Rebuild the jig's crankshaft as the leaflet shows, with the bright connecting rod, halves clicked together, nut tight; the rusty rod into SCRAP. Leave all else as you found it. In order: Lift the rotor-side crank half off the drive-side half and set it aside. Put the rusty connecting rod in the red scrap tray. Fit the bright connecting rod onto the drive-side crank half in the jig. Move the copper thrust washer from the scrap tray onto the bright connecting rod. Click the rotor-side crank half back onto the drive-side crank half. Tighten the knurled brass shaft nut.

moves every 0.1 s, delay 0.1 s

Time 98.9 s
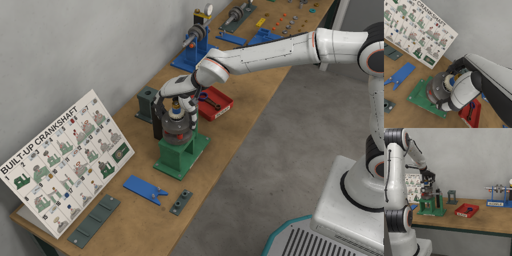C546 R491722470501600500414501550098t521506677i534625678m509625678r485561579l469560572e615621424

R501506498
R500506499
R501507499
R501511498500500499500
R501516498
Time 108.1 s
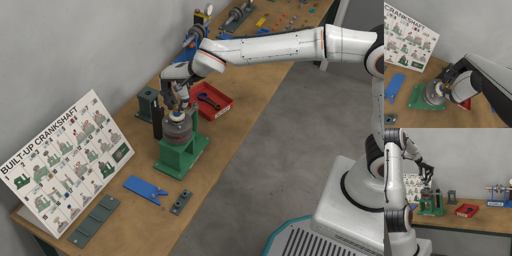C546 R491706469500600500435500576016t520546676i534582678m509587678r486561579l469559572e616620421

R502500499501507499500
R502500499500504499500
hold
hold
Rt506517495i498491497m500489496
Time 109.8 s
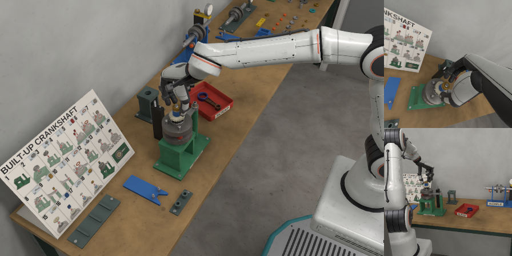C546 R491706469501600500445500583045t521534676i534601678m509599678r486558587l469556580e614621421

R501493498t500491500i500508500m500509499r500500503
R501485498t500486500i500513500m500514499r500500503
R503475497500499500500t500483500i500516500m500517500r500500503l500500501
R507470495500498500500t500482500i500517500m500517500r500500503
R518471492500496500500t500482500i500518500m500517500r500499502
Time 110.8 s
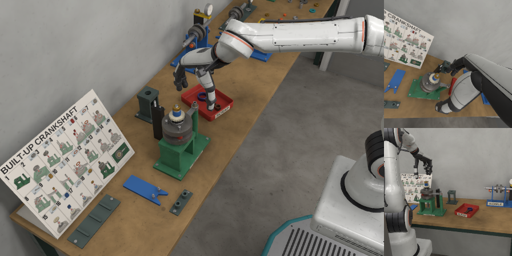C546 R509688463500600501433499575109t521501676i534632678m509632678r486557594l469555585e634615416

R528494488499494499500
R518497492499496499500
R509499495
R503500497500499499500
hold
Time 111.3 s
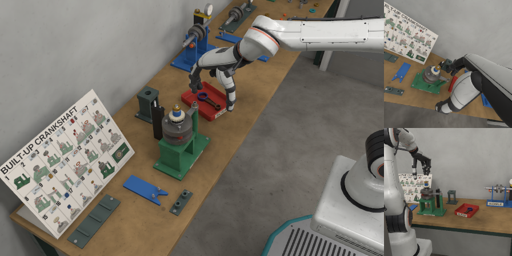C546 R520686459500600500427500569110t521501676i534632678m509632678r486557594l469555585e648614413

hold
hold
hold
hold
hold
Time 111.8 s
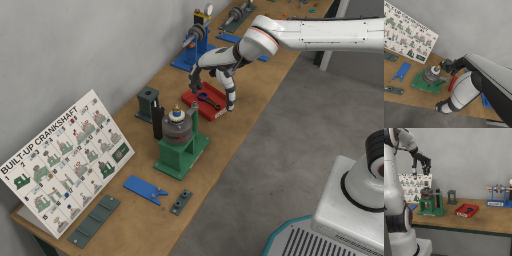C546 R520686459501600500427500568110t521501676i534632678m509632678r486557594l469555585e648614413

hold
hold
hold
hold
hold
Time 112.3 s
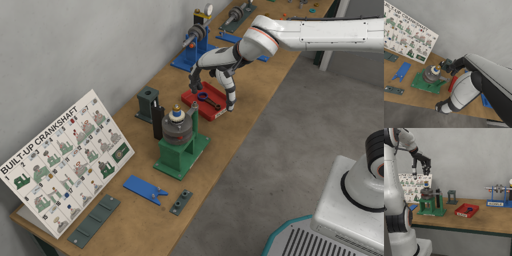C546 R520686459501600500427501569110t521501676i534632678m509632678r486557594l469555585e648614413

done
